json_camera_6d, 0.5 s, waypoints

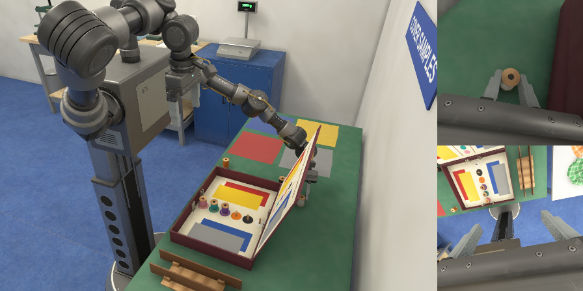R -88 -92 838, 0 83 56, -37 52 -77, 110. L 353 222 1310, -17 95 -27, -98 -12 17, 31. Base. Camera 1752, 0 -83 -56
{"right": {"position": [-0.088, -0.092, 0.838], "rotation": [0.929, 0.206, -0.307, -0.369, 0.518, -0.771], "gripper": 0.110}, "left": {"position": [0.353, 0.222, 1.310], "rotation": [-0.132, -0.289, -0.948, -0.977, -0.123, 0.173], "gripper": 0.031}, "base": [0.000, 0.000, 0.000]}

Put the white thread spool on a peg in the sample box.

{"right": {"position": [-0.088, -0.092, 0.838], "rotation": [0.929, 0.205, -0.307, -0.369, 0.518, -0.771], "gripper": 0.110}, "left": {"position": [0.364, 0.142, 1.359], "rotation": [-0.118, -0.287, -0.951, -0.982, -0.110, 0.154], "gripper": 0.023}, "base": [0.000, 0.000, 0.000]}
